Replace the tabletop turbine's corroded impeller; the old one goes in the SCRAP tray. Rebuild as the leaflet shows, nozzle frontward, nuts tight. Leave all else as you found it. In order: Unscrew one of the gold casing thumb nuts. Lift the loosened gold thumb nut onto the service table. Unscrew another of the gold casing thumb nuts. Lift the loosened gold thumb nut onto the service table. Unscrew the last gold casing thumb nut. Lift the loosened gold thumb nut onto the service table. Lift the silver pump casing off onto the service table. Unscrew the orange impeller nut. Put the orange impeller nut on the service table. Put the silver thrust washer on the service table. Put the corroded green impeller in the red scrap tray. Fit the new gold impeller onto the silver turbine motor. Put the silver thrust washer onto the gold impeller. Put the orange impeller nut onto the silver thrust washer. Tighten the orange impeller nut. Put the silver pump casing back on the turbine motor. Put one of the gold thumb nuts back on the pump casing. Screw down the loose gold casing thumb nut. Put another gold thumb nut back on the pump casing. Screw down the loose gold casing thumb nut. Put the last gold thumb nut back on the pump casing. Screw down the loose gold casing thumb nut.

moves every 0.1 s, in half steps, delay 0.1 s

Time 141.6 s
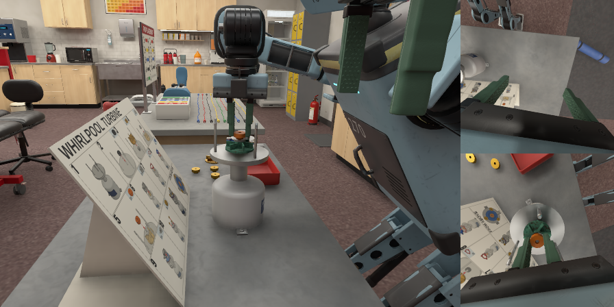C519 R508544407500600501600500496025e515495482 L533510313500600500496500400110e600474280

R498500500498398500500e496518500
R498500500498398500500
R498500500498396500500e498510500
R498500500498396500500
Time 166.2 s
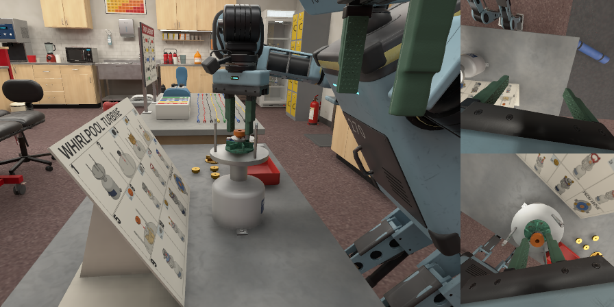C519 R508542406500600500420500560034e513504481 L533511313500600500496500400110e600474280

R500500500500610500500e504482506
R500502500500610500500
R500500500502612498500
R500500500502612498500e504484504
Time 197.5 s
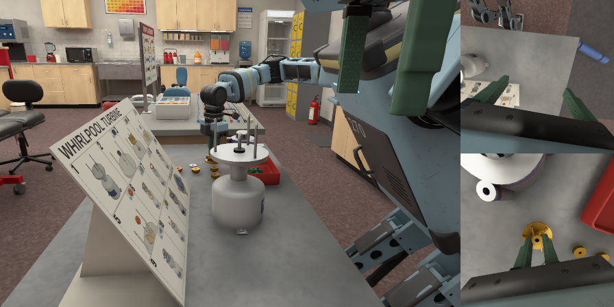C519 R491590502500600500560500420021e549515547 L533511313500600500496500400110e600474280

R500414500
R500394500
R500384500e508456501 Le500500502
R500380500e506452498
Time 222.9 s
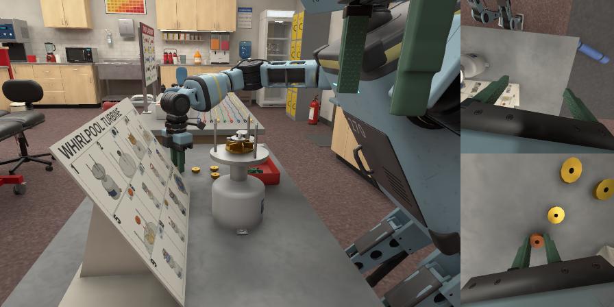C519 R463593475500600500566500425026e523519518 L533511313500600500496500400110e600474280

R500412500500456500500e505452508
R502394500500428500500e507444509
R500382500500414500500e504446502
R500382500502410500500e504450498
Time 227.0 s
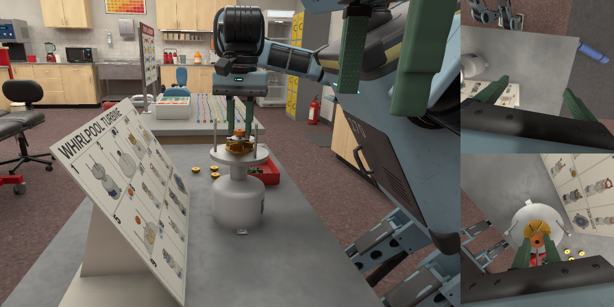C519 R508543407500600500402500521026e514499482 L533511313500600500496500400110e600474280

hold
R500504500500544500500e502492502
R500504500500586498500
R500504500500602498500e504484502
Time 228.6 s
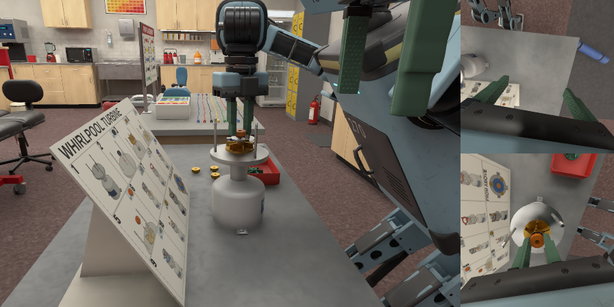C519 R509543407500600499593500536026e518485483 L533511313500600500496500400110e600474280

R498504500502604500500
R498504500500604498500e512472495
R498504500500604498500
R498504500502604500500
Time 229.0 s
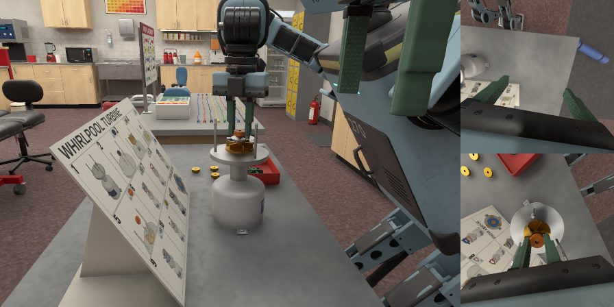C519 R509543407500600500592500460026e520480482 L533511313500600500496500400110e600474280

R498504500502604500500e515472491
R498504500500604500500
R498504500500604500500e517470489
R498504500500604500500
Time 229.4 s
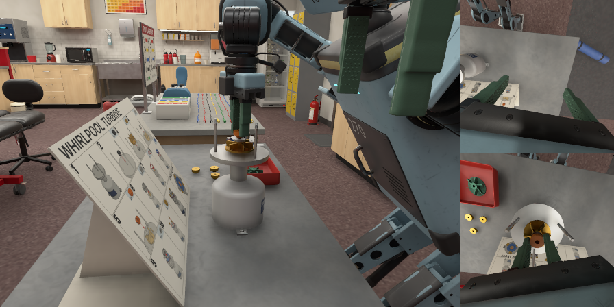C519 R509543407500600500537500407026e523474480 L533511313500600500496500400110e600474280

R498504500500604500500e521468485
R498504500500602500500e515478489
R498504500500600500500
R498504500500598500500e500500498
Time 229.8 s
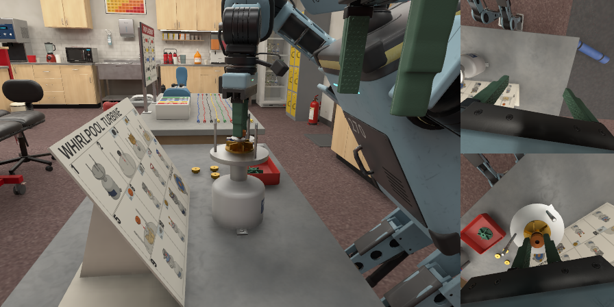C519 R509543407500600500461500408026e527468478 L533511313500600500496500400110e600474280

R498504500500598500500
R498504500500600498500
R498504500500598498500
R498504500502568500500
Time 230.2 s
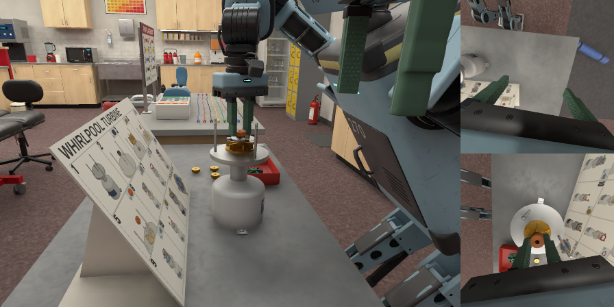C519 R509543407500600500409500459026e529465477 L533511313500600500496500400110e600474280

R498504500502528500500
R498504500500506500500
hold
R500500500
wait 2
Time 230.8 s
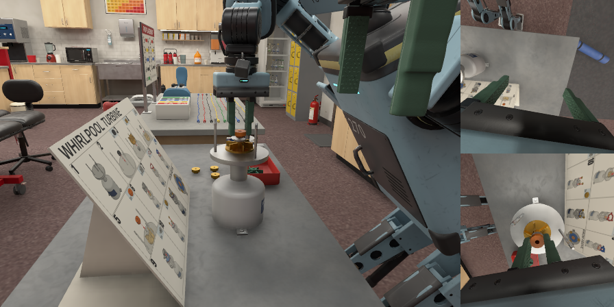C519 R509543407500600500402500479026e531463476 L533511313500600500496500400110e600474280

hold
R500500500500492500510
R500502500500454500509e471538518
R498504500500412500500e452568531
R496504502500394500500
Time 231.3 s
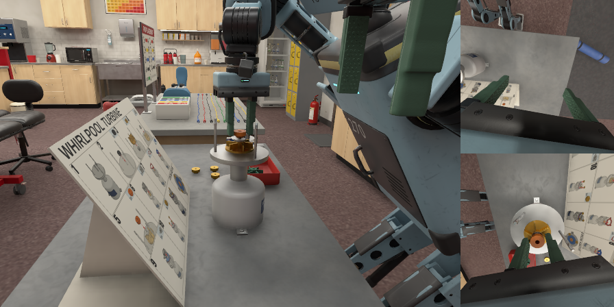C519 R509543407500600500406500465035e528466477 L533511313500600500496500400110e600474280

R498500500500392500500
R502498498500392500500
R502500500500390500500e486530507
R500502502500392500500
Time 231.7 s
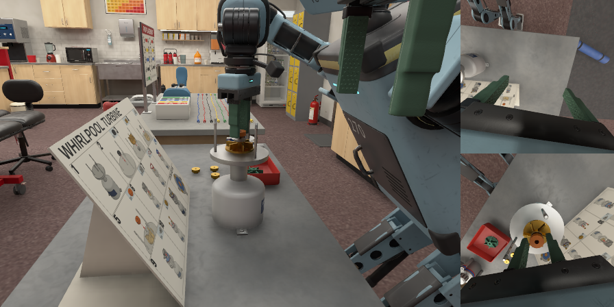C519 R508544407500600500461500408035e521478481 L533511313500600500496500400110e600474280

R500500500500392500500e488528505
R500500498498390500500
R500500500498392500500e490524503
R500500502500392500500
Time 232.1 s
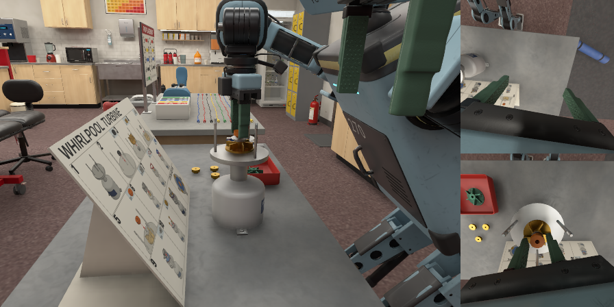C519 R508544407500600500542500409035e519484483 L533511313500600500496500400110e600474280

R500500500500392502500e492522499
R500502500500390502500
R500500500500390500500e494518500
R500498500500392500500
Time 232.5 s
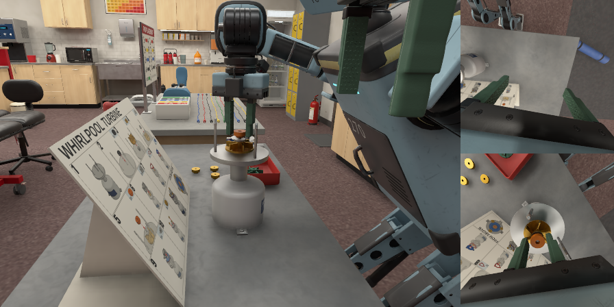C519 R508544407500600500595500469035e517489483 L533511313500600500496500400110e600474280

R500500500500396500500e496512498
R500500500500394500500e498508500
R500500500500392500500
R502500500498392500500e496514500
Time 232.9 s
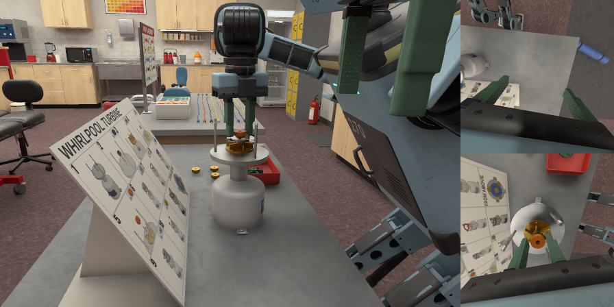C519 R508544407500600500588500547035e516492483 L533511313500600500496500400110e600474280

R500500498498392500500
R500500500498390502500
R500500500500392502500e496516498
R500500500500392502500
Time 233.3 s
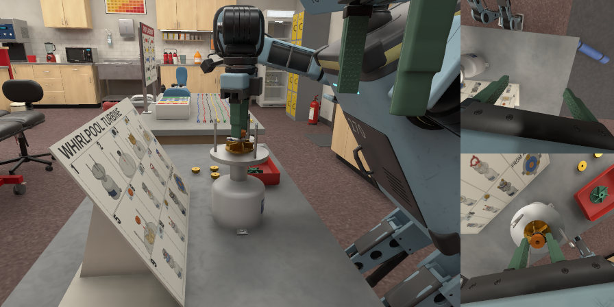C519 R508544407500600500525500597035e515497483 L533511313500600500496500400110e600474280

R500500500500392500500
R500500500500390500500e496516496
R500500500498390500500
R500500500498390500500e500508500
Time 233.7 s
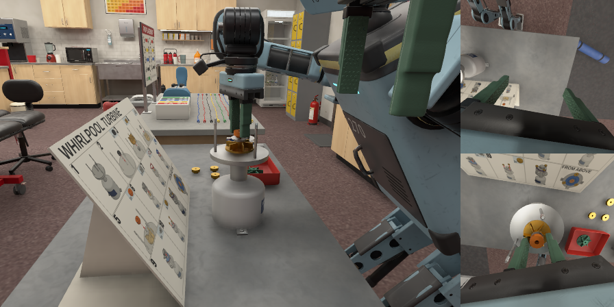C519 R508544407500600500446500584035e514500482 L533511313500600500496500400110e600474280

R500502500500396500500
R500498500500434500500
R500500500500476500500
hold
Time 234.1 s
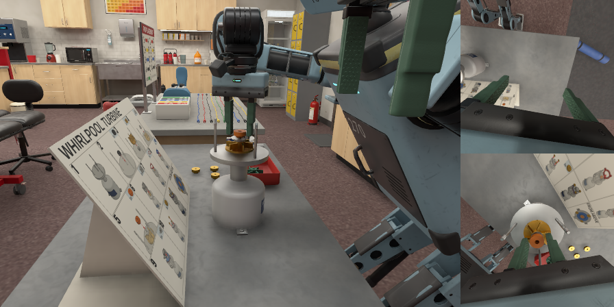C519 R508544407500600500404500529035e513502482 L533511313500600500496500400110e600474280

R500500500500500500500
hold
R500500500500504500482
R500500500500540500500
R500500500500580500500
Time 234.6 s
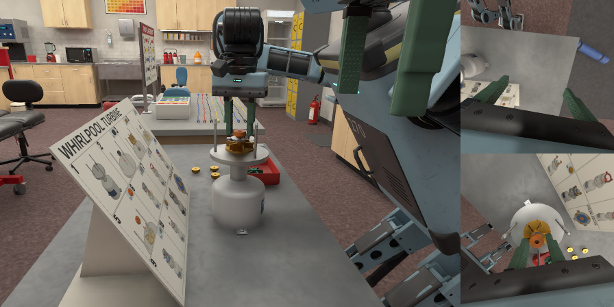C519 R508544407500600500404500529030e513502482 L533511313500600500496500400110e600474280

R500500500500600500500e504482504
R500500500502604500500
R500500500502606500500
R500500500500604500500e504482504
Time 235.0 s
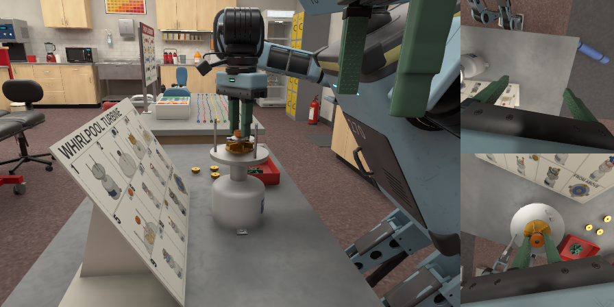C519 R509544407500600500444500583026e514500482 L533511313500600500496500400110e600474280

R500500500502604500500
R500500500502604500500
R500500500502606500500e504484500
R500500500502606498500
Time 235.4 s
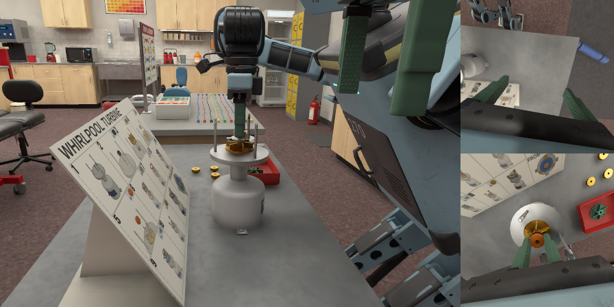C519 R509544407500600500519500598026e515497483 L533511313500600500496500400110e600474280

R500500500502604498500e506478502
R500500500502604498500
R500500500502604498500
R500500500502604498500e506480498
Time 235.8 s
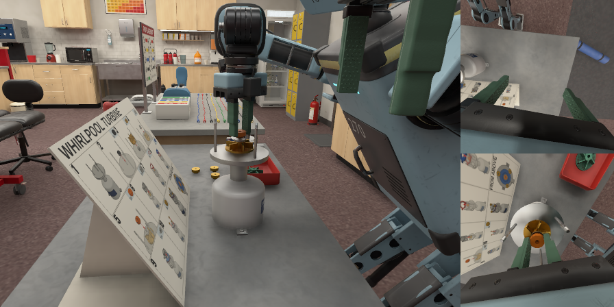C519 R509544407499600500584501555026e516492483 L533511313500600500496500400110e600474280

R500500500502604498500
R500500500502604498500e508476499
R500500500500604498500
R500500500500604498500e508478499
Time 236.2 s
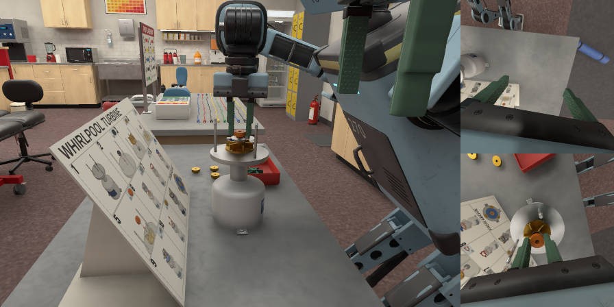C519 R508544407499600500598501479026e517488483 L533511313500600500496500400110e600474280

R500500500500606498500
R500500500500604498500e510476499
R500500500500604498500
R500500500500604498500e512474497
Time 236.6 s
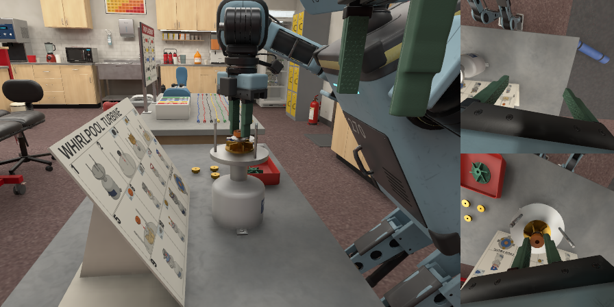C519 R508544407499600500554501416026e519482482 L533511313500600500496500400110e600474280

R500500500500604498500
R500500500500604500500e514470495
R500500500500604500500
R500500500500604500500e516470493
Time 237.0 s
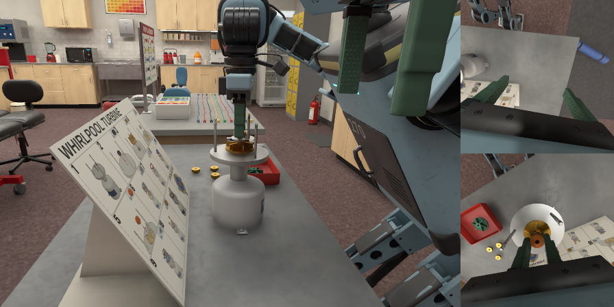C519 R509544407500600500479500402026e522476481 L533511313500600500496500400110e600474280

R500500500500604500500
R500500500500606500500e521466487
R500502500500604500500
R500502500500598500500
